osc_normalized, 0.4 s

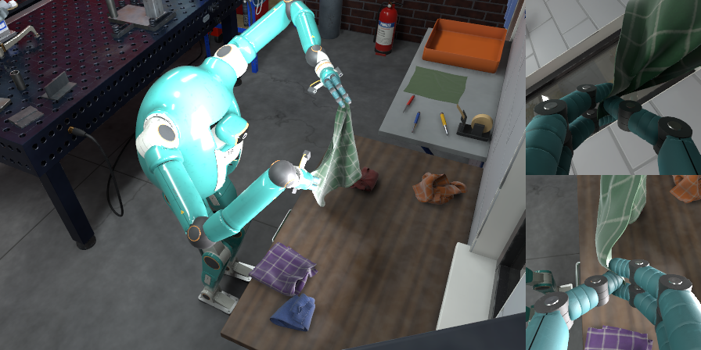R 475 -114 1073, 8 69 -72, 99 -10 1, 0, tips 0 0 141, 12 4 145, -12 3 144. L 506 110 1230, 69 -70 -18, 29 50 -82, 0, tips 0 0 141, 12 -5 146, -12 -1 144. Base. Camera 805 -1054 2078, -33 63 -70, 90 42 -4

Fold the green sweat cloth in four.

[0.024, -0.078, 0.108, -0.212, 0.019, 0.061, 1.00, 0.000, 0.000, 0.000, 0.000, 0.000, 0.000, 0.000, 0.000, 0.000, -0.028, 0.038, -0.067, -0.060, 0.366, 0.219, 1.00, 0.000, 0.000, 0.000, 0.000, 0.000, 0.000, 0.000, 0.000, 0.000, 0.000, 0.000, 0.000]
